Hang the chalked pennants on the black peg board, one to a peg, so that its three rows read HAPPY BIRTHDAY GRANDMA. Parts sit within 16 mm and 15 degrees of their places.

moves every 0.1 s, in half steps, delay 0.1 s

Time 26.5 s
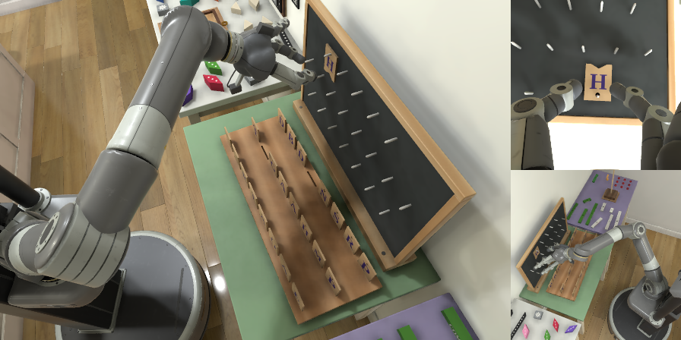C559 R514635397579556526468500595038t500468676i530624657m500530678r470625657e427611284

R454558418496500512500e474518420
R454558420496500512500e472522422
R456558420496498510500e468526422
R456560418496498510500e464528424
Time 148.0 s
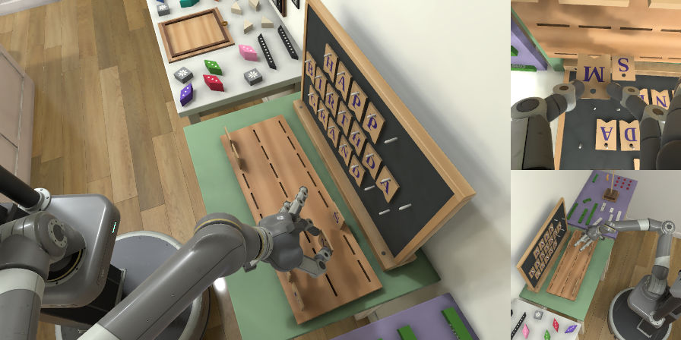C559 R521678314567570525466500594030t500472676i530616665m500525678r470617664e398634235

R542488578504502482500e554502530
R546506586504504482500e562508534
R544510584506502484500e564512538
R546516568504502488500e560518536
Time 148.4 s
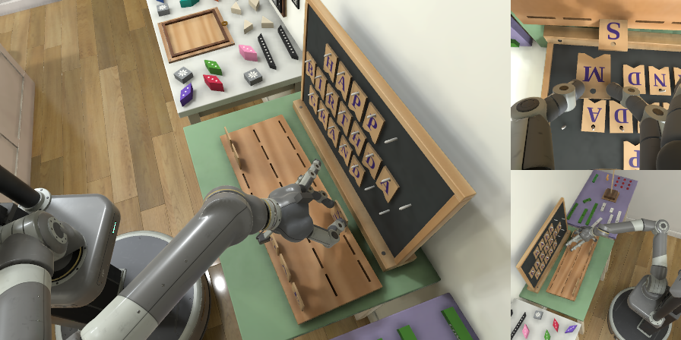C559 R531673331577559526468500595030t500472676i530616665m500525678r470617664e412634243

R546520550502502492500
R538520530502500496500
R528518514
R516510504
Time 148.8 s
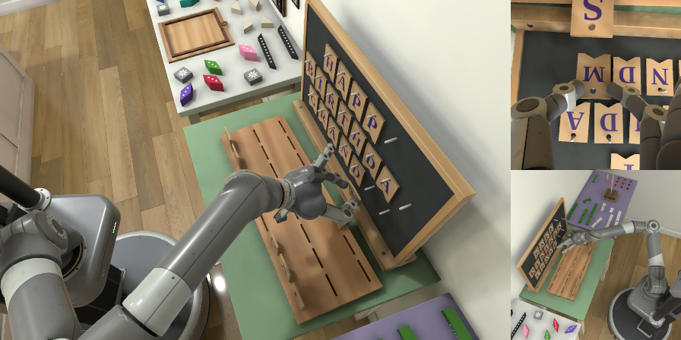C559 R540676341579555526469500595030t500472676i530616665m500525678r470617664e421637249

hold
hold
hold
R508500502
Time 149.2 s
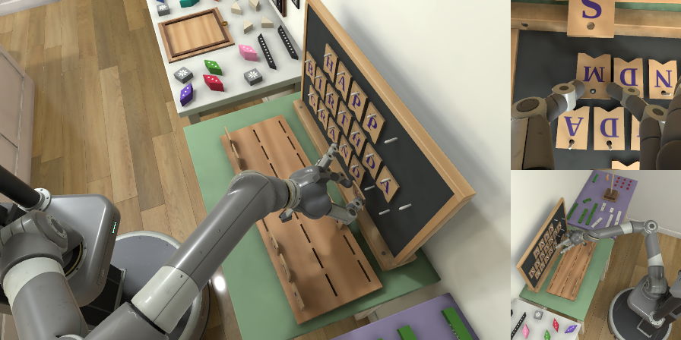C559 R541677341579555526469500595030t500472676i530616665m500525678r470617664e421638249

R518500506
R520502506
R518500506
R518498506
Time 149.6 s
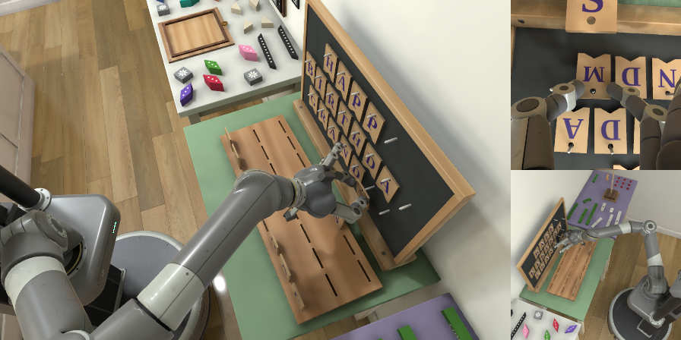C559 R544677342579555526469500595030t500472676i530616665m500525678r470617664e423638251

R520500506i500505496r500505496
R514500504t500500499m500500499
R504500502t500498500i500508493m500503500r500505496
Rt500496500i500505496m500504500r500505496
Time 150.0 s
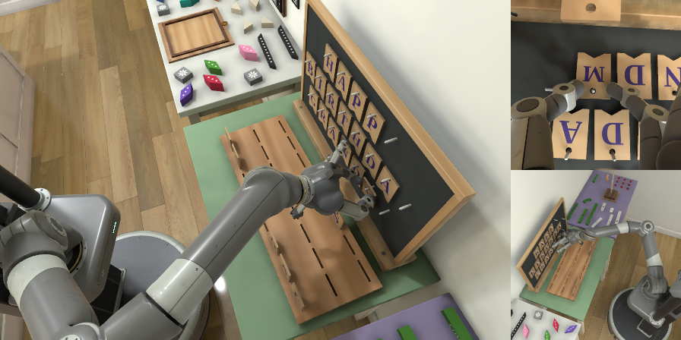C559 R548677344579555526469500595030t500472676i530619662m500525677r470621661e426638254

Ri500505496m500504501
Ri500504496
hold
R506500502i500503497
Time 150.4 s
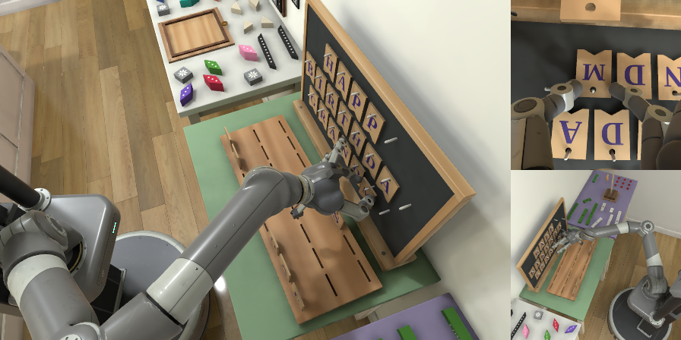C559 R548677344579555526469500595037t500469676i530623659m500529678r470624658e425638253

R510500502
R510500502
Re504508500
R488500498
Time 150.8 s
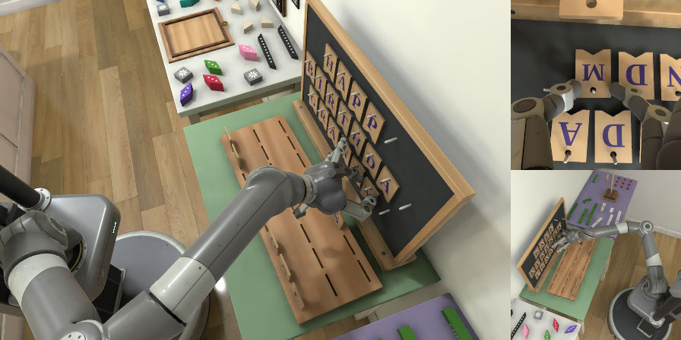C559 R550677344579555526469500595037t500468676i530622659m500529678r470624657e426638254

R472500492
R452498482
R438500472e454490460
R428502458498500506500e442488454
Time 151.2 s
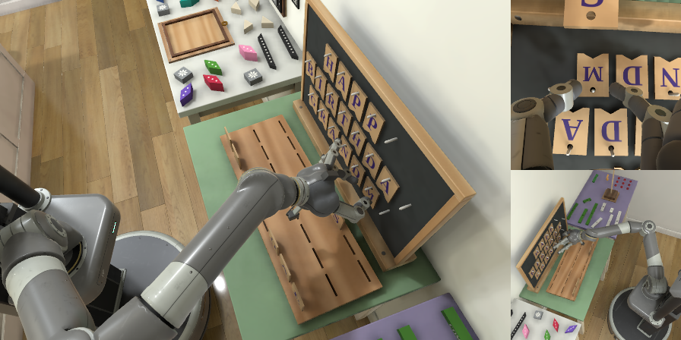C559 R542677341579555526469500595037t500468676i530622659m500529678r470624657e420637248

R422504446496498510500e434484454
R422502440496498512500e426482454
R422504438496498514500e424484458
R424504438496496514500e422486462
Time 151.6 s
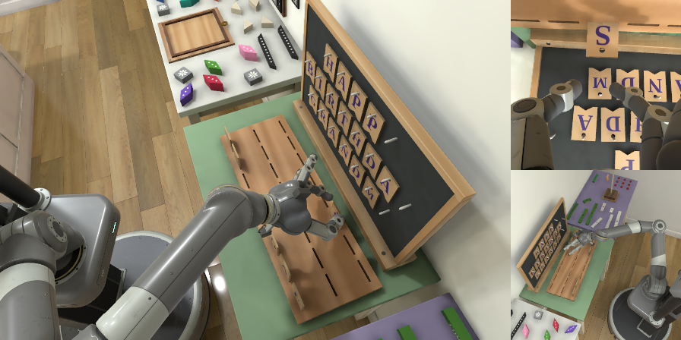C559 R525678329576560526468500595038t500468676i530622659m500529678r470624657e404634238

R424504438496498514500e422488466
R422504438494498514500e420492468
R422504438494498514500e420496472
R424504438496498514500
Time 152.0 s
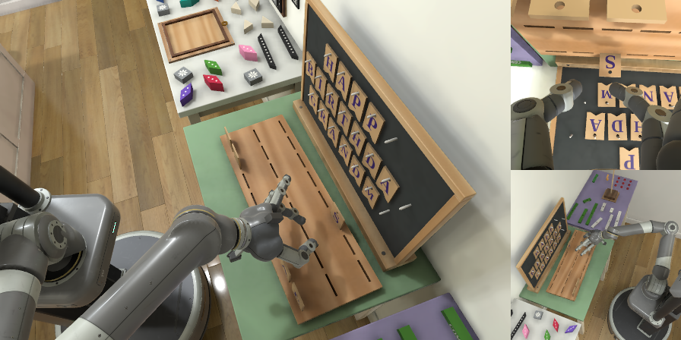C559 R508679316569568524466501594038t500468676i530622659m500529678r470624657e386632230

R428506440496498514500
R440520450496498512500
R456530464498498510500
R480536480
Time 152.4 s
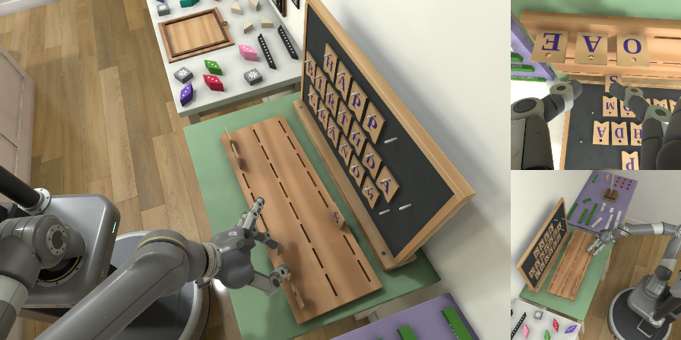C559 R495681305564573523465501594038t500468676i530622659m500529678r470624657e373633227

R498532494
R502520502e508510498
hold
hold
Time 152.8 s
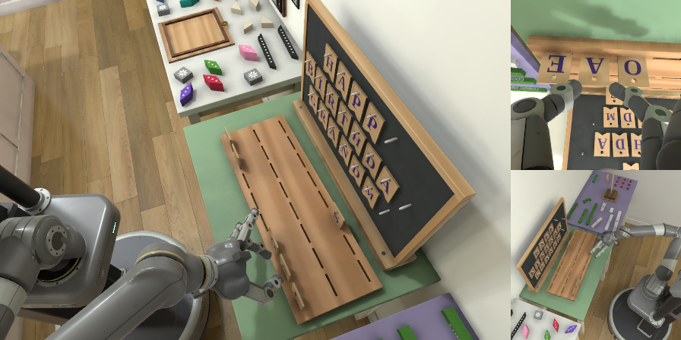C559 R492688302562575524464500593038t500468676i530622659m500529678r470624657e371635226

hold
R508510502
R516522506
R520528508
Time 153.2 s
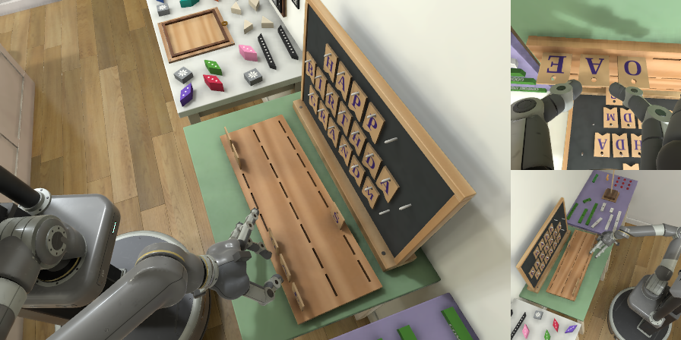C559 R493689303561575524465500594038t500468676i530622659m500529678r470624657e374636226

R518526508t500504500i500502498m500496500
R516518508t500505500m500495500
R516508506
Rt500502500i500502498m500497499r500499501
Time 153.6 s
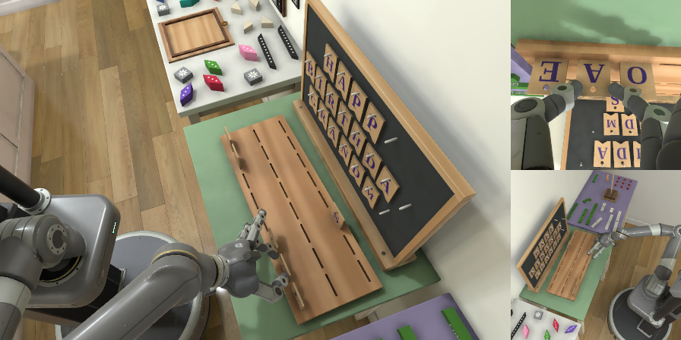C559 R497694304561575524464500593031t500472676i530622660m500526678r470624657e378637226

R502500500t500501500i500501499m500497499r500497503
R500500500i500500499
hold
Ri500501499r500498501
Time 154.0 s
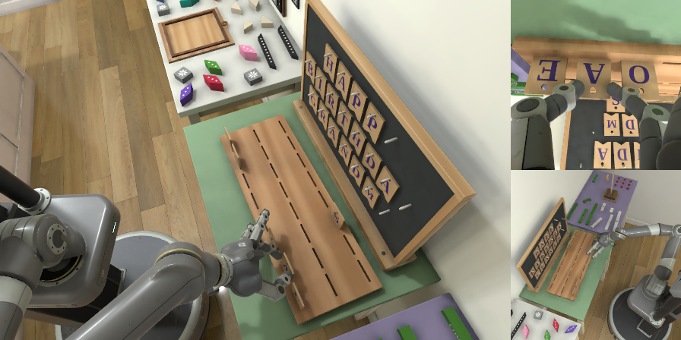C559 R498694305562575524465500593030t500472676i530619662m500525678r470623659e379637226

R498500498
hold
R498500500r500502498
hold
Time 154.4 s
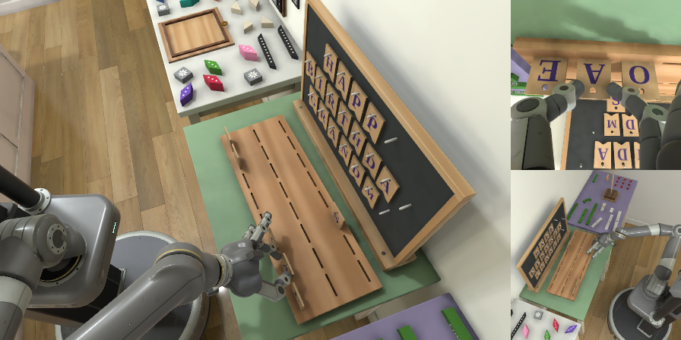C559 R498694304562575524465500594030t500472676i530617664m500525678r470616664e378637226

R498498500
R496492498
R494486498
R498476500e496496500
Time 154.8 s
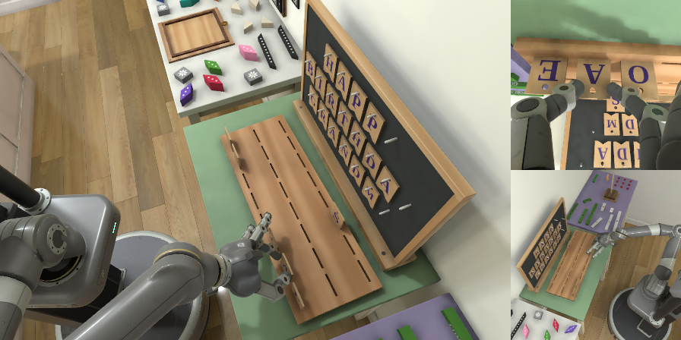C559 R497693304562575523465500594030t500472676i530617664m500525678r470615665e377636226

R504462502500500498500e500494502
R510444504502502494500e498488504
R516430508504502490500e500484508
R532428514504502488500e514486510
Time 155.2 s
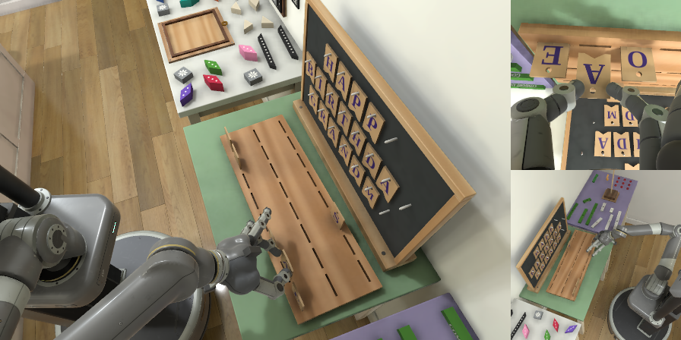C559 R498683305564573524465500594030t500472676i530617664m500525678r470615665e377634227

R552434520504502488500e534490512
R572462530504502486500e556496516
R586492538504502486500e572506520
R590506542504502486500e580512524
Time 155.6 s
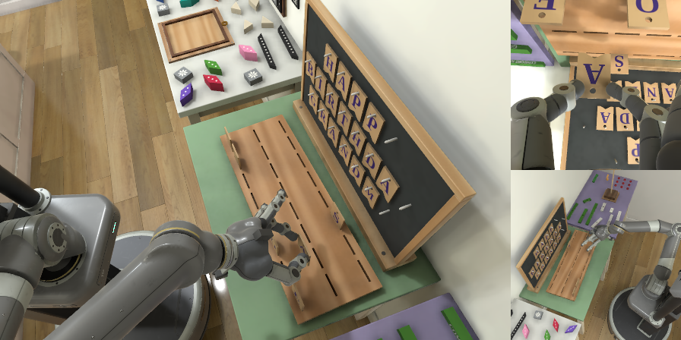C559 R509672309570567525467500594030t500472676i530617664m500525678r470615665e384632230

R592506542504502486500e578516526
R592506540504502486500e576520528
R590510538504502488500e576528530
R580514534504502490500
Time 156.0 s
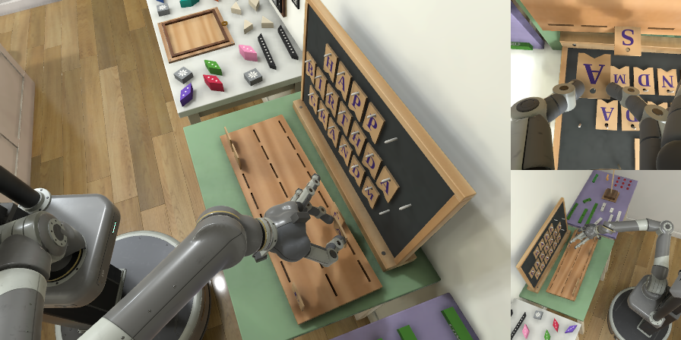C559 R532673319577559526468500595030t500472676i530617664m500525678r470615665e406637238

R570518528502502492500
R552520520
R534518512
R516510504
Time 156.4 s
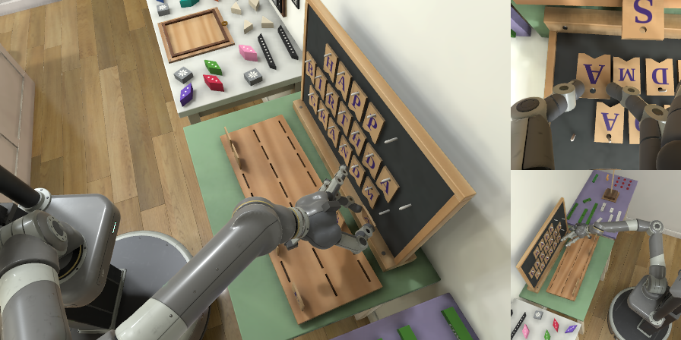C559 R546676325579555526469500595029t500472676i530617664m500525678r470615665e416640244

R504506500500500498500
hold
hold
R508500504
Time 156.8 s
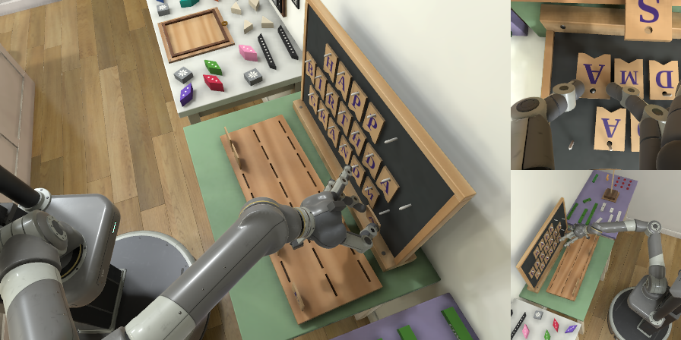C559 R547677325580555526469500595029t500472676i530617664m500525678r470615665e416640244

R518500506
R520500506
R518500506
R518498506e516510510
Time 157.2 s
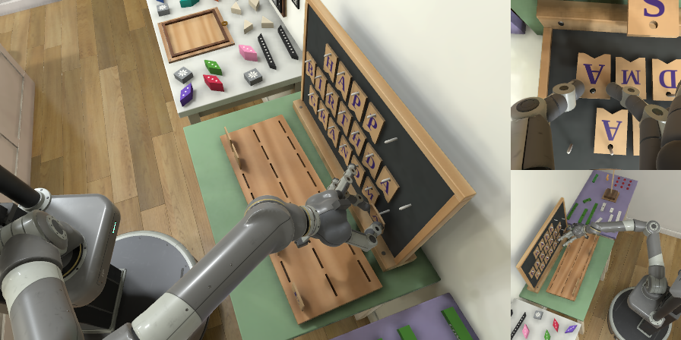C559 R550677326580555526469500595029t500472676i530617664m500525678r470615665e419641246

R520500508i500505496r500505496
Rt500500499m500499500
R504500502t500498500i500505496m500503500
R500500500t500496500i500505495m500505500r500505496
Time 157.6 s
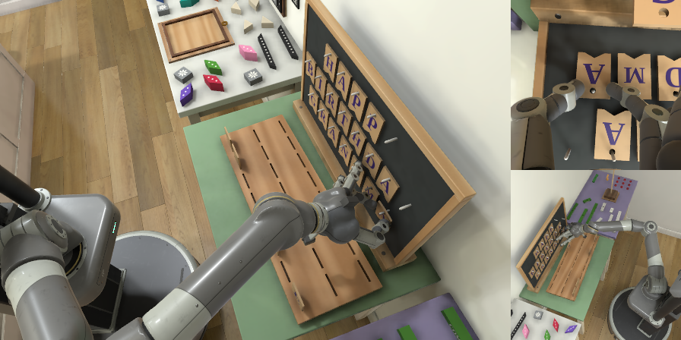C559 R553677328580555526469500595030t500472676i530620661m500525678r470617664e422642248

Rr500505496
Ri500504496r500505496
Rr500504496
R506500502r500503497
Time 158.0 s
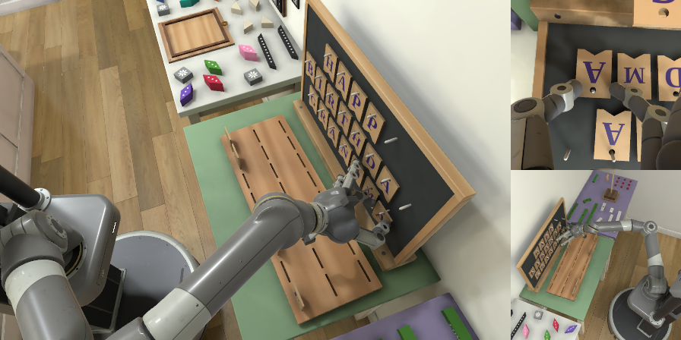C559 R553677328580555526469500595038t500468676i530621661m500529678r470622659e422642248

R510500504
R510500502i500505496
Rt500504500i500503497m500496500
R486500496t500505500m500495500
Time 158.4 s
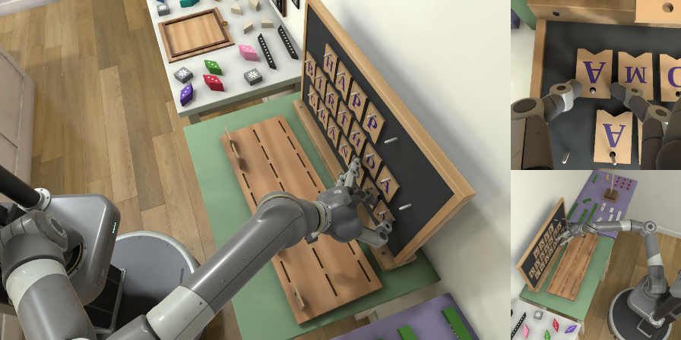C559 R555677328580555526469500595038t500468676i530623658m500529678r470624657e423642249

R468500492500498500500t500505500
R448498490498496500500t500505500m500495500
R432498496496492502500t500505500m500495500e458486470
R430498516488484506500t500502499i500499501m500498499r500499501e468480484
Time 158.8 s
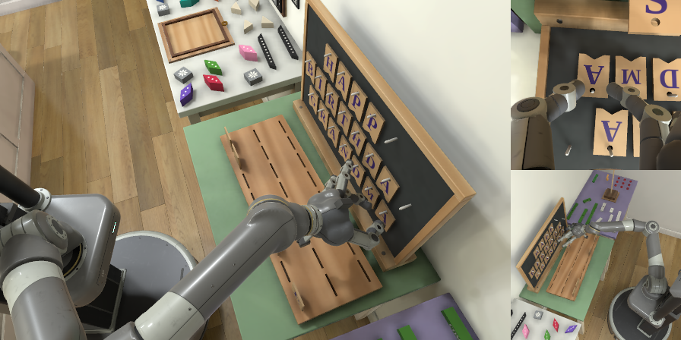C559 R547678327579555527467501594026t500474676i530624657m500524678r470624657e415640243

R438500536482476510500t500502499i500496503m500498499r500496503e484468502
R444500550478472512500t500501500i500500501m500498500r500500501e496464514
R444496550478472512500t500501500i500498502m500498500r500498502e500466518
R444500550480472512500i500498502r500498502
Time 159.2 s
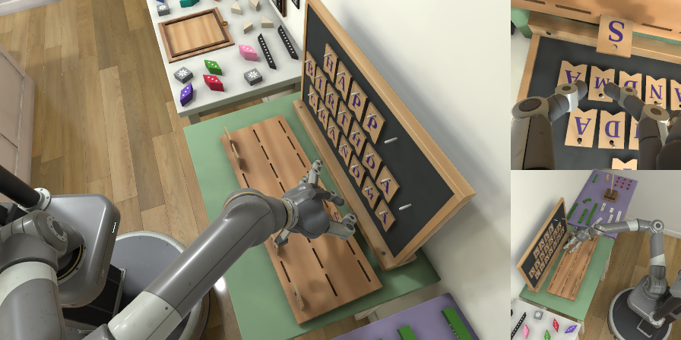C559 R533677334570564532451511586021t500476675i530623659m500521677r470622659e413633244

R446500550480472512500i500496504r500496504
R446498550478470512500i500502498r500502498
R446498548478472512500i500500499m500499500r500501499
R446500548480472512500e514474528
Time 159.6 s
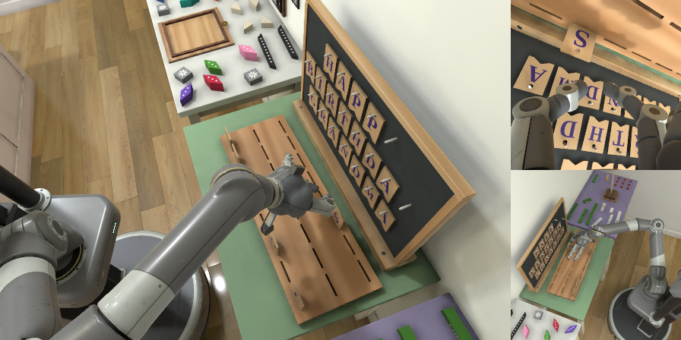C559 R522678344559573534434519573020t500476675i530621660m500520677r470621660e413628248

R444500550480472512500i500501499r500501499e516478530
R446500548478472512500r500502498e516474534
R446498550478472512500r500502498e518472540
R446498550480474512500t500501500i500504497e518472542
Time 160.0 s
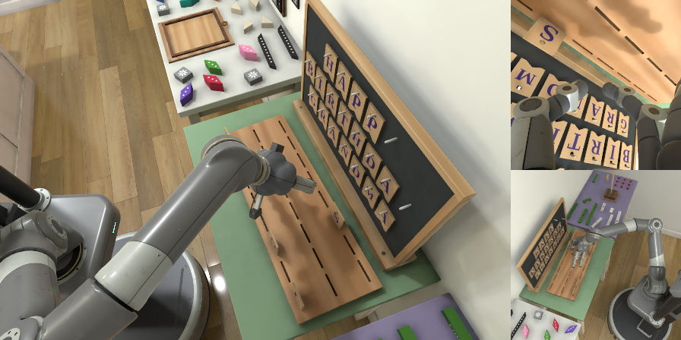C559 R508678356544584532417523551019t500477675i530617664m500519677r470618663e417620257

R446500548480474512500e516472546
R444500548478472512500t500501501i500507493m500501501r500508493e518472550
R446500550478472512500t500500501i500504496m500499500r500507494
R446500550480472510500i500504496m500501500r500505496
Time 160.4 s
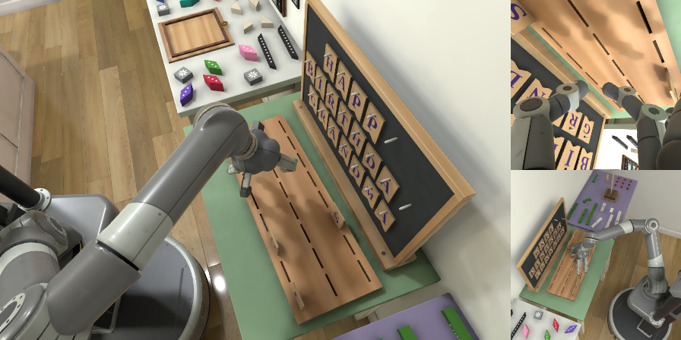C559 R495678366530592525407522529019t500477676i530621660m500520678r470618663e420614268

R446500550480472510500m500501500r500505496
R446500548478474512500r500505496
R446500550478474512500i500501499
R444500550480472510500e518484566
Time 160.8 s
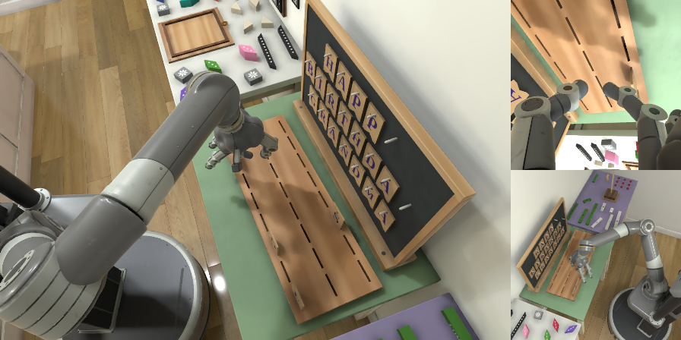C559 R483678377518597515402517505020t500477676i530624657m500520678r470623659e424608281

R446502548480474510500e518488564
R454514542482478510500
R462528536486482508500
R478534520492490504500
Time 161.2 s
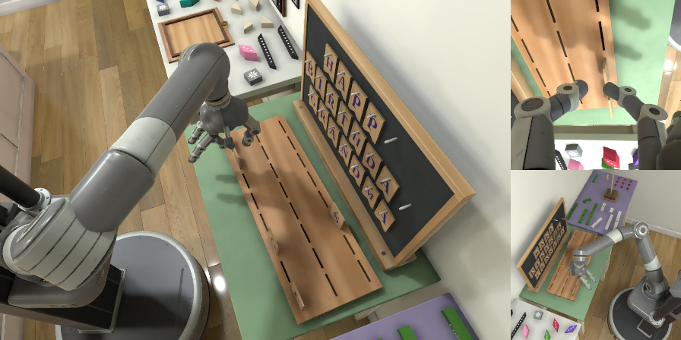C559 R472679386510599505401511486020t500477676i530624657m500520678r470624657e426606292

R494532504
R500520498
hold
hold
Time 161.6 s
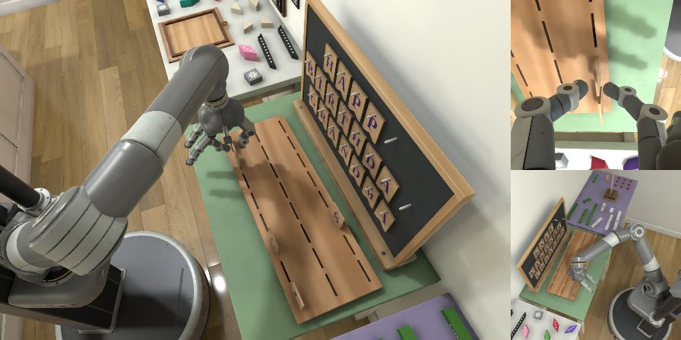C559 R469686388508600501402508482020t500477676i530624657m500520678r470624657e429607295

hold
R502510500
R500522500
R500534500500498500500
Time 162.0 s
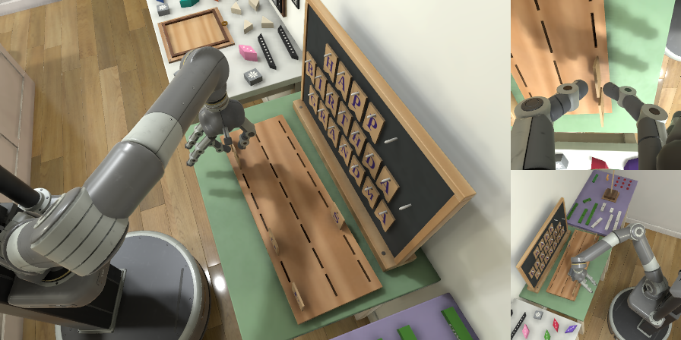C559 R470687388508600501402508482020t500477676i530624657m500520678r470624657e429608295

R500538500e516520496
R500534500
R500526500
R500514500
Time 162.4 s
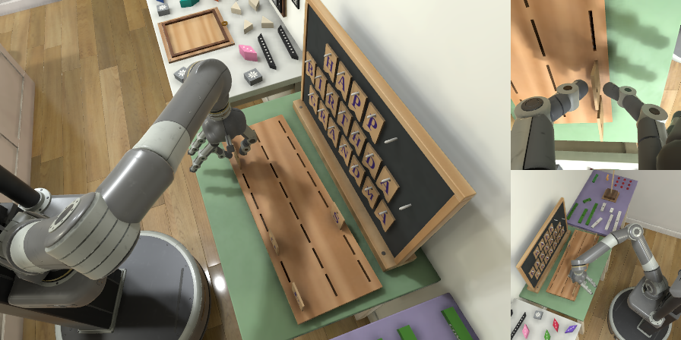C559 R470695388508600501402508481020t500477676i530624657m500520678r470624657e432611295

hold
hold
Rt500505500m500497501
Rt500506500m500496501
Rm500495500
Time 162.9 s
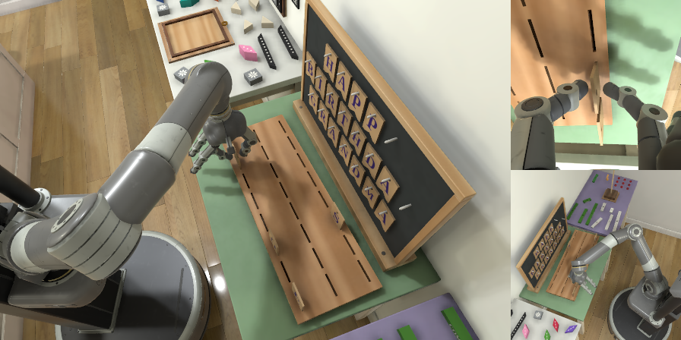C559 R470696388508600502402508481019t500478676i530624657m500520678r470624657e432612295

Rt500506500m500494500
Rt500506500m500494500
Rt500506500m500494500
Rt500506500m500494500
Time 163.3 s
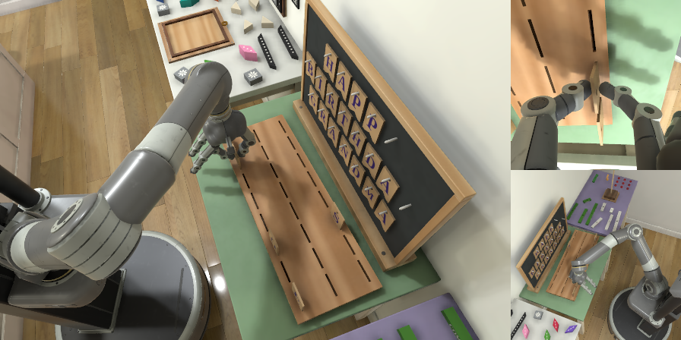C559 R470696388508600502402508481006t500485676i530624657m500514679r470624657e432612295

Rt500502499m500497498
Rt500503498i500496503m500493496r500497503
Ri500494505r500493506
R500498500t500505498i500493505m500492497r500493506
